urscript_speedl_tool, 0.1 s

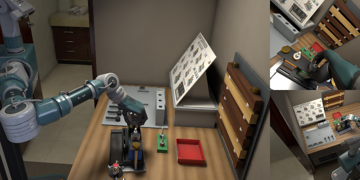R 10 600 833, 1 100 1, 100 -1 8, 27, tips 15 27 123, 24 70 125, 6 68 125, -10 40 63, -21 39 57. Base. Camera 750, 1 47 88, 100 -2 0

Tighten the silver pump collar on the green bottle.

speedl(in_tool([0.000, 0.000, 0.000, 0.00, 0.00, 0.85]), a=5)
rq_move(226)
set_thumb([0.000, 0.000, 0.000])
set_index([0.000, -0.009, -0.004])
set_middle([0.000, 0.000, 0.000])
set_ring([0.000, -0.001, -0.010])
set_little([0.000, 0.000, 0.000])
set_base([0.000, 0.000, 0.00])
